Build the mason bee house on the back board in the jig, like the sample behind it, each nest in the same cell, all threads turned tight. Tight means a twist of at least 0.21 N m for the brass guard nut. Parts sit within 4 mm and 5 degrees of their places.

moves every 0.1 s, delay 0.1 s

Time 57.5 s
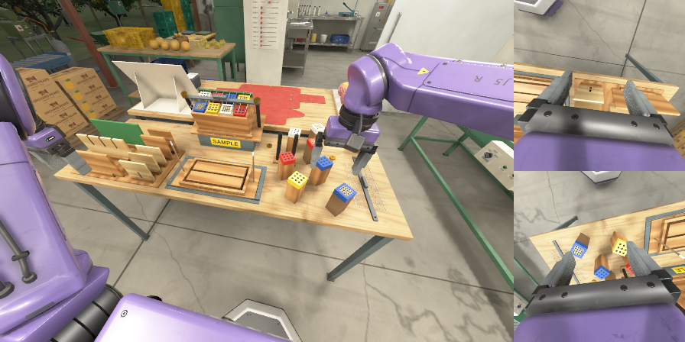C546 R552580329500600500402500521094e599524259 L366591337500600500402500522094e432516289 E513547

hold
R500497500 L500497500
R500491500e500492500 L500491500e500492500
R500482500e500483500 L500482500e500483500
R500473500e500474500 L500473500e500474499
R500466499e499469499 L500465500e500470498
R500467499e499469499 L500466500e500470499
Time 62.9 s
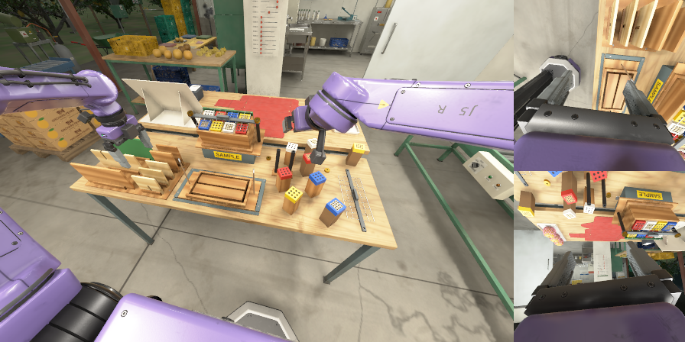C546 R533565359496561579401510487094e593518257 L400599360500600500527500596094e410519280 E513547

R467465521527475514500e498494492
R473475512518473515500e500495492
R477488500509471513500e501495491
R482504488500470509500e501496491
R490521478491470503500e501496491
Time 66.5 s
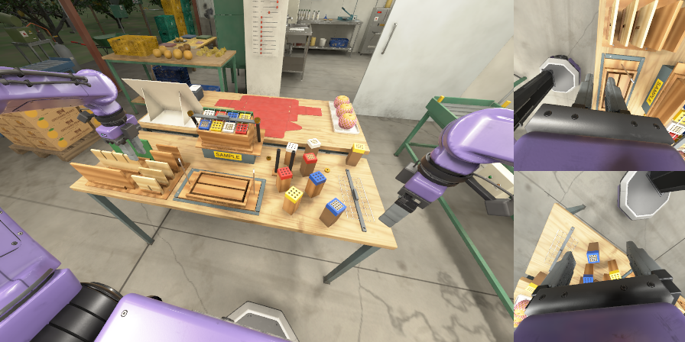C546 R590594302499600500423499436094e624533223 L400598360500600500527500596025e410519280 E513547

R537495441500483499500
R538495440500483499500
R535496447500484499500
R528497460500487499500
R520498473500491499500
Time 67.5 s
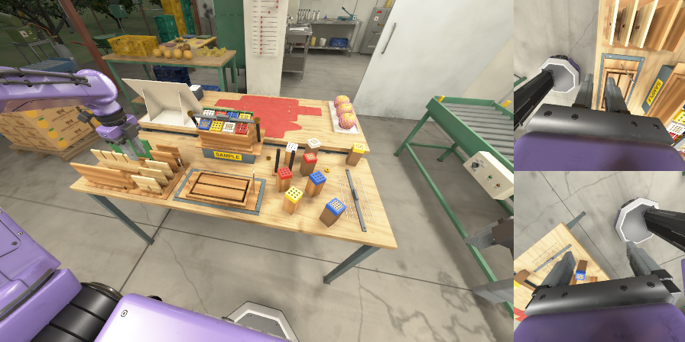C546 R609591273499600500446500416094e635579204 L400598360500600500527500596025e410519280 E513547

hold
hold
hold
B500500502
B500500508
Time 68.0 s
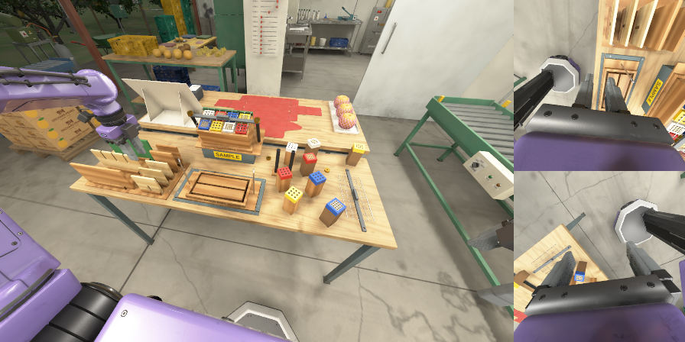C546 R609591272500600500446500416094e635578204 L400598360500600500527500596025e410519280 E513547

B500500519
B500500530
R498499501 L498501500 B500500540
R498499501 B500500549
L498500499 B500500558
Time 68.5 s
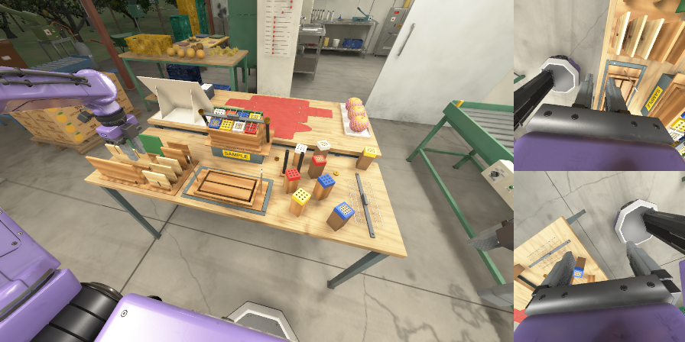C546 R609592273500600500446500416094e634578204 L400598360500600500527500596025e410519280 E513547

R500500501500499500500 L499500499500499500500 B500500565
L499500499 B500500571
L499500499 B500500577
R499500500 B500500583
B500500586
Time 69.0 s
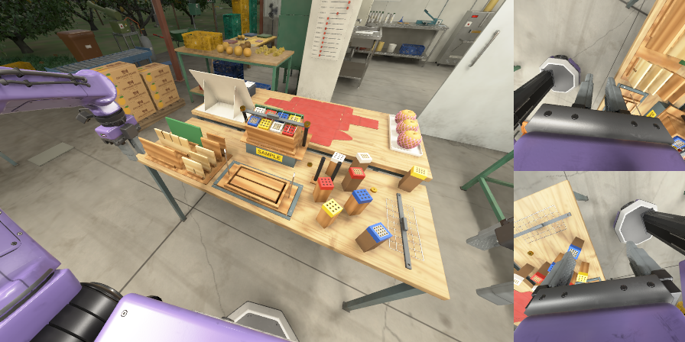C546 R609591273500600500447500415094e635578209 L400598360500600500527500596025e408519277 E513547

L499500499 B500500588
B500500589
B500500590
B500500588
B500500585
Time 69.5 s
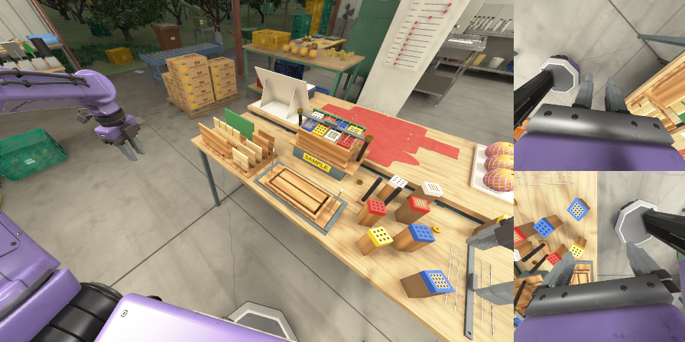C546 R609591273500600500447500415094e635578209 L399598359500600500527500596025e408519277 E513547

B500500581
B500500577
B500500570
B500500563
L501500500 B500500554
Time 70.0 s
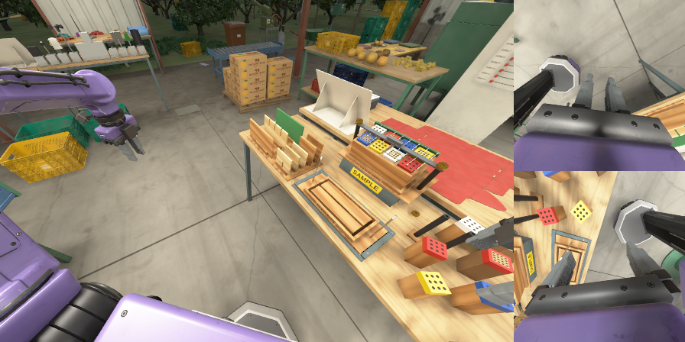C546 R609591273500600500447500415094e635578205 L399598359500600500527500596025e410519280 E513547

B500500546
R501500499 L501500501 B500500536
L501499501 B500500527
L502499501 B500500516
R501500499 L502499501500501500500 B501500506
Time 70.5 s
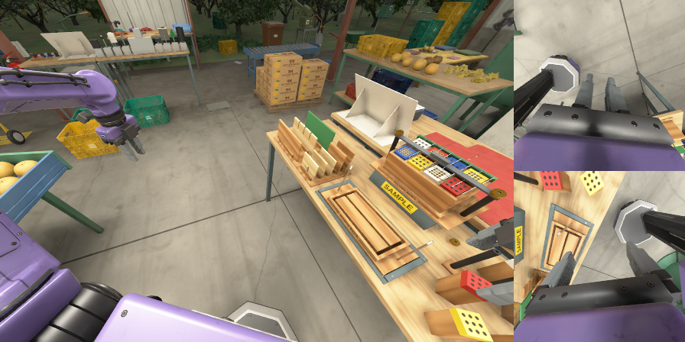C546 R609591273500600500447500415094e635578205 L400599360500600500527500596025e410519280 E513547

B507500500
B518500499
R501500501500501500500 B530500499
B541500500
B551500500
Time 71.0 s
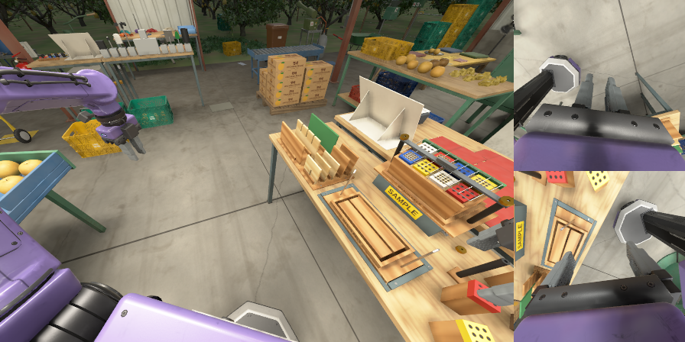C546 R609591273500600501446500416094e635578208 L400598360500600501527499596025e410519284 E513547

B560500500
B566500499
B570500499
B573500499
B574500499
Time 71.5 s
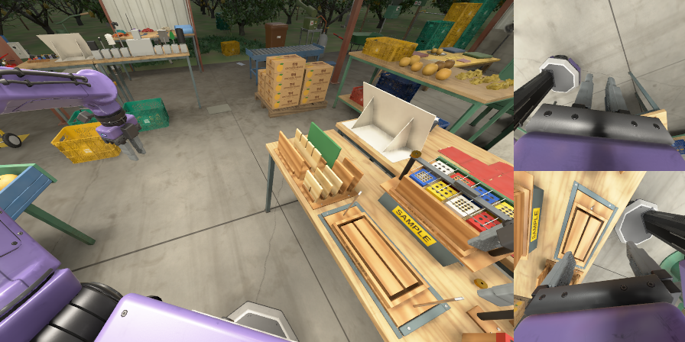C546 R609591273500600500446500416094e635578204 L400598360500600500527500596025e410519280 E513547

B572500500
B568500500
R500500499 B562500500
B555500499
B545500499
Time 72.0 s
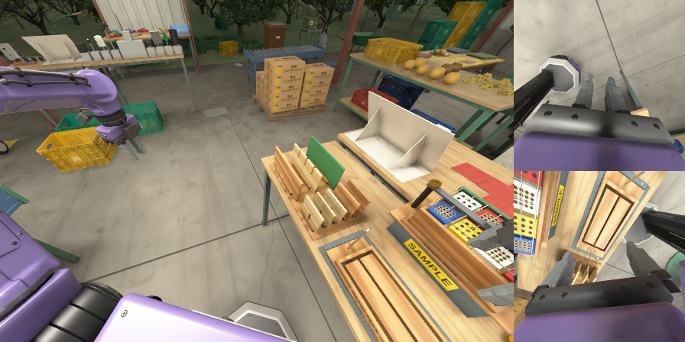C547 R609591272500600500446500416094e635578206 L400599360500600500527500596025e410519282 E513547

B535500500
B523500500
B512500500
B503500496
B499500488
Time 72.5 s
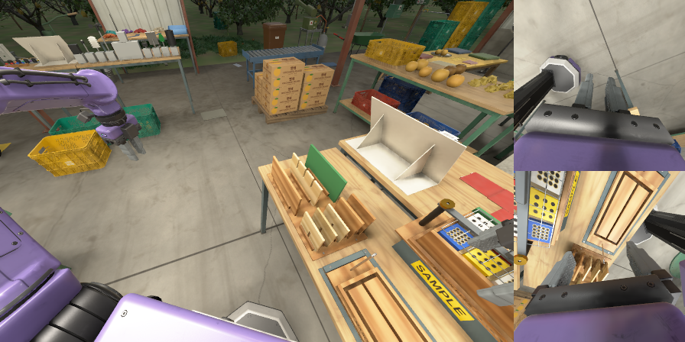C547 R609592272500600500446500416094e634578203 L400599360500600500527500596025e410519279 E513547

B499500477
L502500500 B500500466
R502501501 B501500456
B500500446
R501500498 L502500501 B500500437
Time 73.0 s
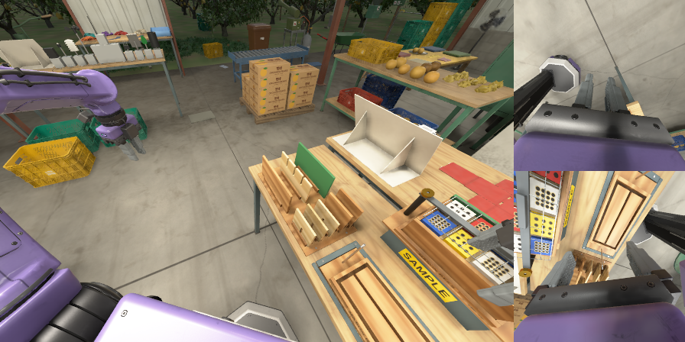C546 R609591273500600500446500416094e635578204 L400598360500600500527500596025e410519280 E513547

B500500430
B500500424
B500500419
L501500501 B500500415
B500500413
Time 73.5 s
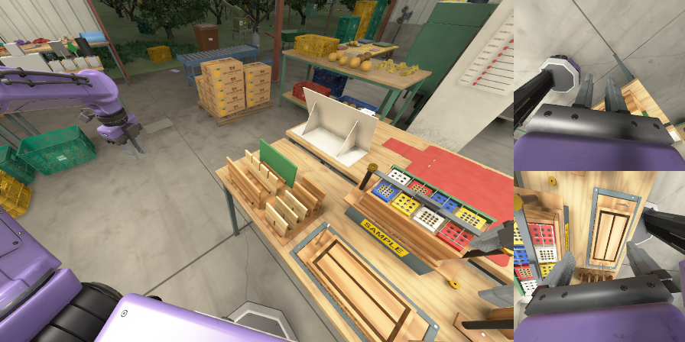C546 R610591272500600500446500416094e635578204 L401599360500600500527500596025e410519280 E513547

B500500412
B500500412
R500500499 B500500413
B500500416
B500500421
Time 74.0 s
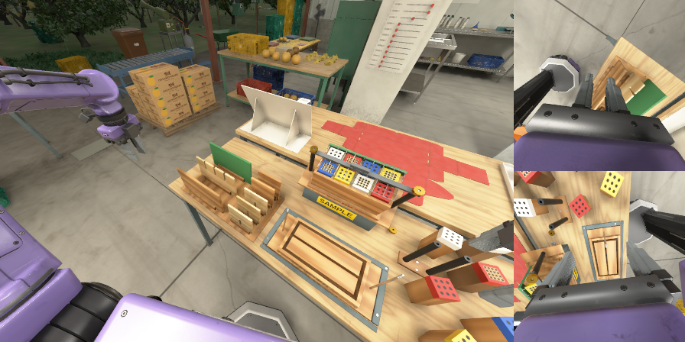C546 R609591272500600500446500416094e634578204 L401598360500600500527500596025e410519281 E513547

B500500427
B500500434
L499500499 B500500442
B500500451
R499500501 L498500499 B500500461
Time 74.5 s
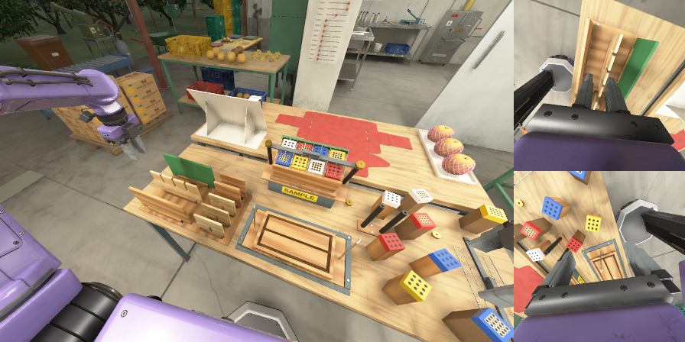C546 R609591272500600500446500416094e634578204 L401598360500600500527500596025e410519281 E513547

B500500471
B500500482
R499499501 L498500500
R499499501 L498500499
hold
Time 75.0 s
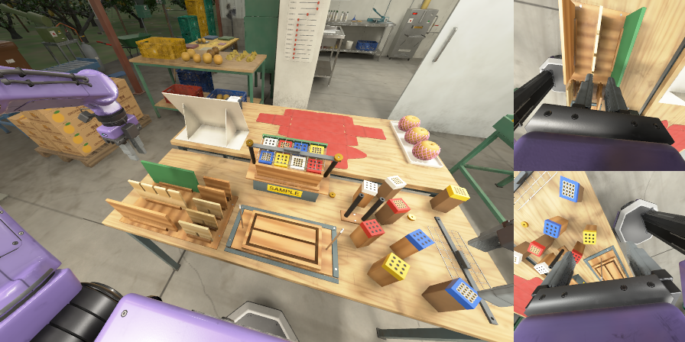C546 R609591272500600500446500416094e634578204 L400598360500600500527500596025e410519280 E513547

hold
hold
hold
L500501500
L499509499
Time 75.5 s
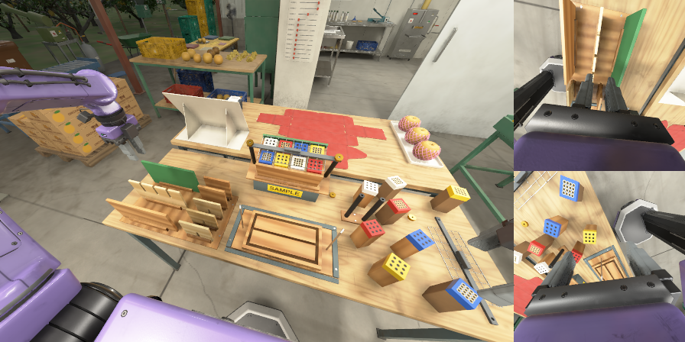C546 R609591273500600500446500416094e635578204 L400598360500600500527500596025e410519280 E513547

L497521497
L496539495
L494555494
L494566494500499500500
L495569494
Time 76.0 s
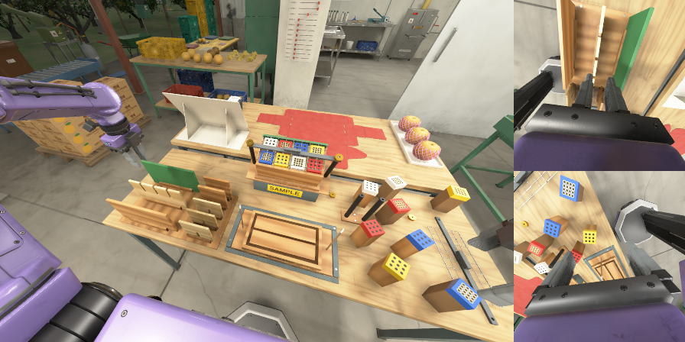C546 R609591273500600500446500416094e635578204 L399608359500600500527500596025e408521282 E513547

L496560496500498500500
L498547497
L499528498
L500514499
hold
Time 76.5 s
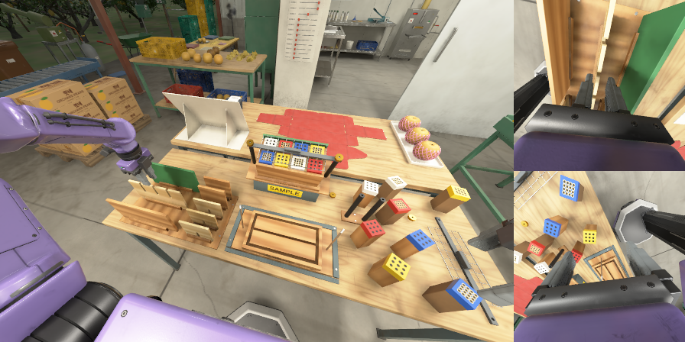C546 R609591272500600500446500416094e635578204 L398630357500600499526500597025e405528288 E513547

hold
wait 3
L500507500
L499514499
L499523499
L499529500
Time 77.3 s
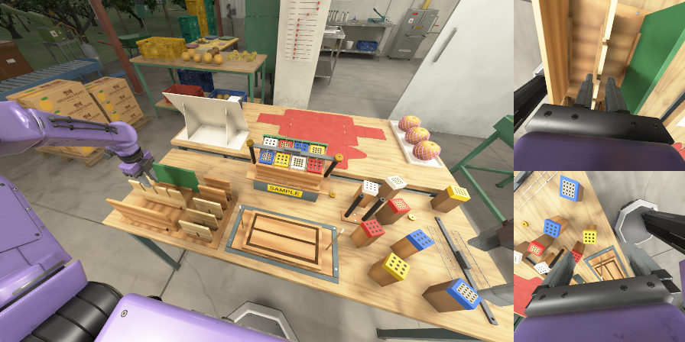C546 R609591273500600500446500416094e635578204 L397632357500600500526500597025e405529289 E513547

L499533500
L500534500
L500531500
L500526500
L500517500
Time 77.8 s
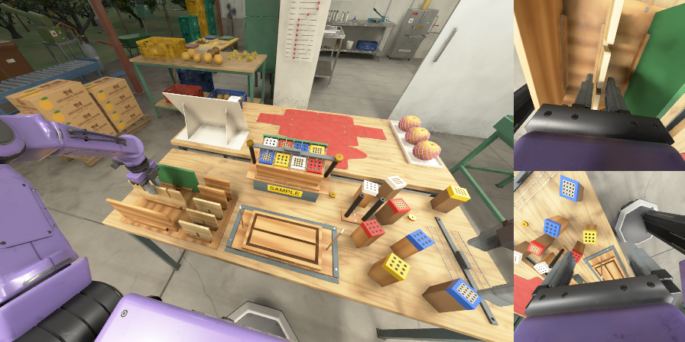C546 R609591272500600500446500416094e635578204 L397644357500600500526500597025e404535294 E513547

L500509500501499500500
hold
hold
hold
L500500500500500500475
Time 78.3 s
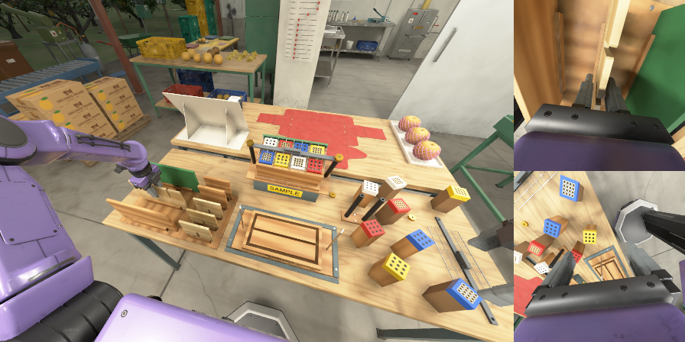C546 R609591273500600500446500416094e635578204 L397649357500600500525500597025e404537296 E513547

hold
hold
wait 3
Le494503497
Le484508492
Le474514487
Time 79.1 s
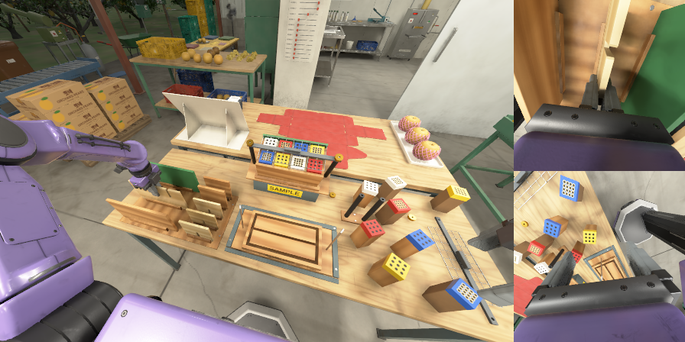C546 R609591273500600500446500416094e635578204 L397649357500600500525500597012e402537295 E513547

Le467520483
Le465525481
Le465529480
Le467532480
Le469536481
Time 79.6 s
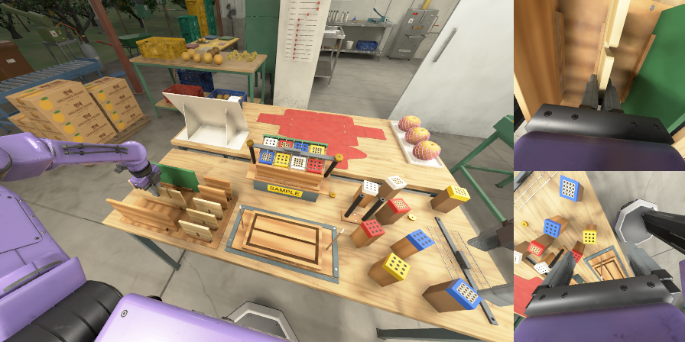C546 R609591273500600500446500416094e635578204 L397649357500600500525500597012e393544290 E513547

Le472539482
Le475540483
Le479540485
L500500500e483537486
L499494500e488529489
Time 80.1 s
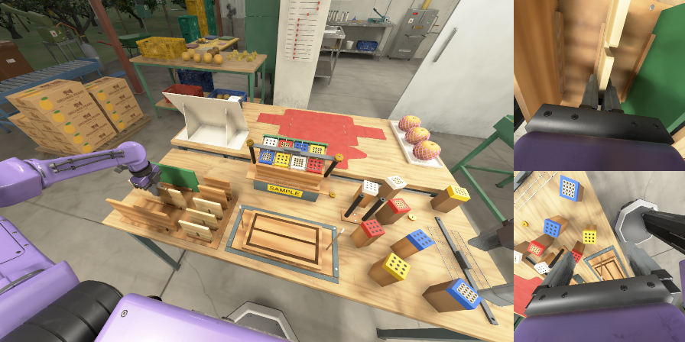C546 R609591273500600500446500416094e635578204 L397649357500600500525500597012e382558283 E513547

L499484500e491519489
L500470500e493511489
L501457499e494505489
L504444497e494504488
L509434494e494504487
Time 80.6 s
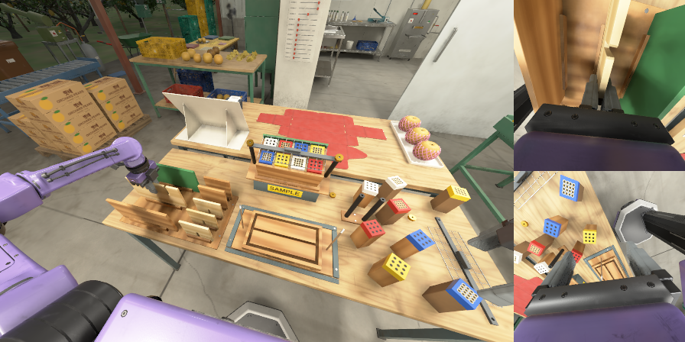C546 R609591272500600500446500416094e635578204 L397642357500600500525500597012e378566278 E513547

L519434486e494509488
L531441476e494513488
L544454467
L554468460
L561477458
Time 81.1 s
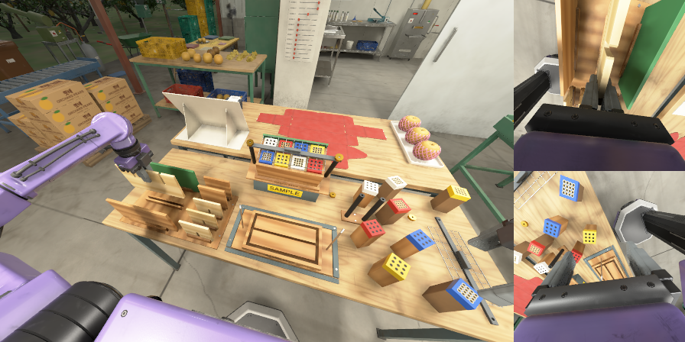C546 R609591273500600500446500416094e635578204 L407617350500600501524499597012e375571272 E513547

L565483457499501500500
L567484459
L569485461e506477512
L571485464e511466518
L573486466
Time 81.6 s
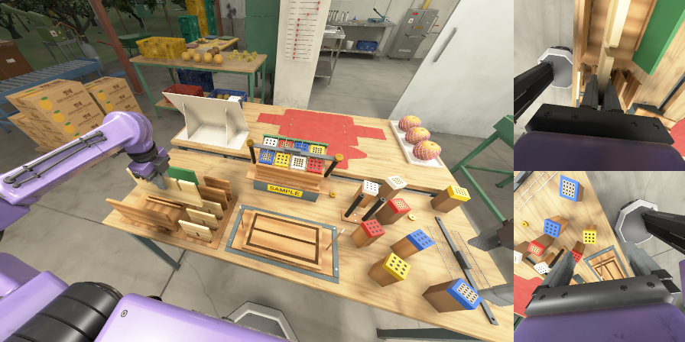C546 R609591273500600500446500416094e635578204 L431610335499600501525499597012e376566274 E513547

L574486469
L575486471
L575486474
L576486476
L577486479e555449531
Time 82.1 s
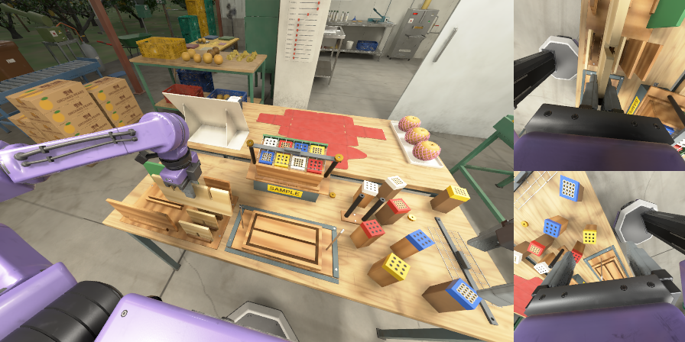C546 R609592272500600500446500416094e635578204 L457605325499600501525499597012e385550282 E513547

L578486482e561454530
L579486485e567456526
L579486489
L580486492
L580487494
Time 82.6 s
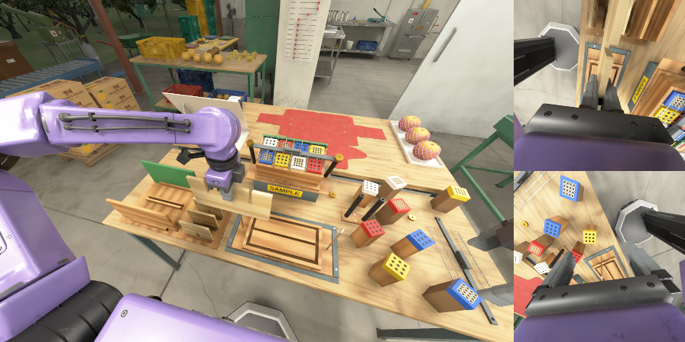C546 R609591273500600500446500416094e635578204 L486599319499600501525499597012e408531293 E513547

L580490497e575484515
L579497499e574493515
L571515501e569504517
L560536502e561514519
L544556503e549522520
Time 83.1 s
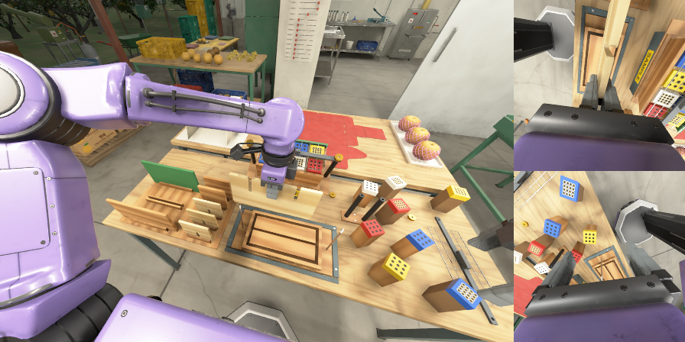C546 R609591273500600500446500416094e634578204 L516596319499600501525500597012e436524300 E513547

L530569502e539527521
L518574501e530529519
L510573500e525529518
L505563500e519526514
L503550499e514521511
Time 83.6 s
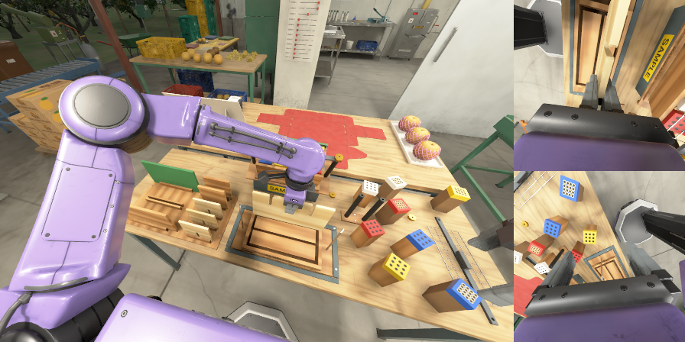C546 R609591272500600500446500416094e635578204 L528623320500600500525500597012e453536308 E513547

L501537499
L500528499
L500518499
hold
L500504500
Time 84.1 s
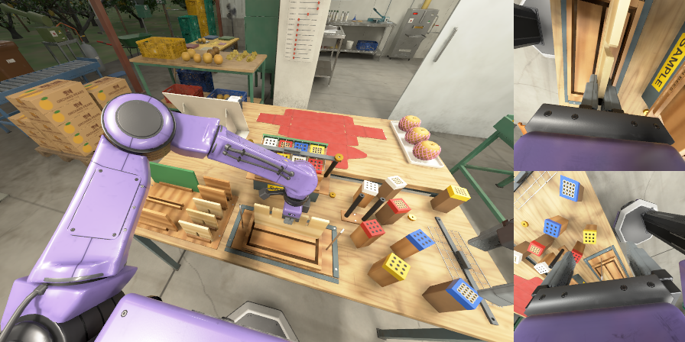C546 R609591273500600500446500416094e635578204 L529636320500600500525500597012e456540311 E513547

hold
hold
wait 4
L498505499497500501500
L497511497493500502500
L497516497490500502500
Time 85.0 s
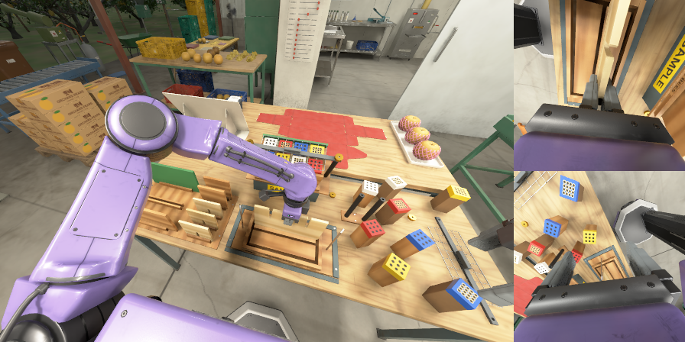C546 R609591273500600500446500416094e634578204 L529637320500600500525500597012e456541311 E513547

L498517498490500502500
L499514500493500502500
L500510500496500501500
L500506501
L501502502
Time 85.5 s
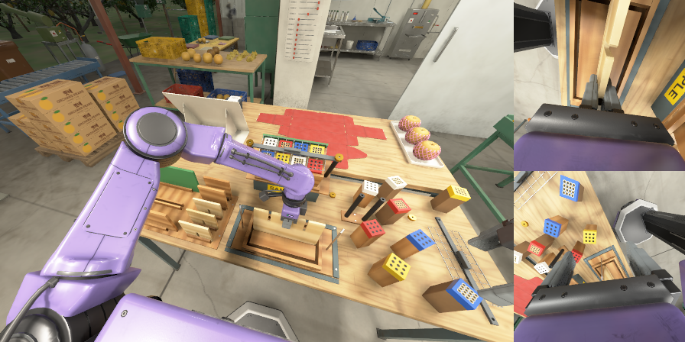C546 R609591272500600500446500416094e635578204 L528643319497599489525512596012e457547314 E513547

L501501502501500500500
L501502502502500499500
L500504499505500499500
L499506496507500498500
L498508495508500498500
